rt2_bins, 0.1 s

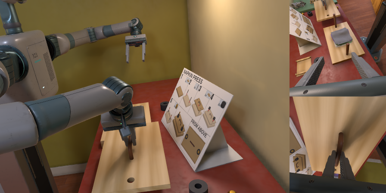R 472 -287 142, -1 47 -88, -100 0 1, 13. L 509 371 284, -12 -69 -72, -98 18 0, 85. Base. Camera 557 -965 565, -2 93 -36, 99 -3 -14

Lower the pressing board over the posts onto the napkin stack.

0 126 130 140 128 128 128 255 128 128 128 128 128 128 85 128 128 128
